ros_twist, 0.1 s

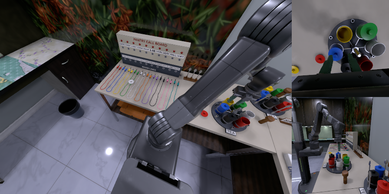R 428 -393 148, 0 0 -100, -1 -100 0, 42. Base. Camera -102 24 699, 53 21 -82, 37 -93 0

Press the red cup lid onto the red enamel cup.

twist: {linear: {x: -0.116, y: 0.197, z: -0.030}, angular: {x: 0.07, y: 0.03, z: -0.27}}
gripper: {position: 0.042}
cmd_vel: {linear: {x: 0.000, y: 0.000}, angular: {z: 0.00}}
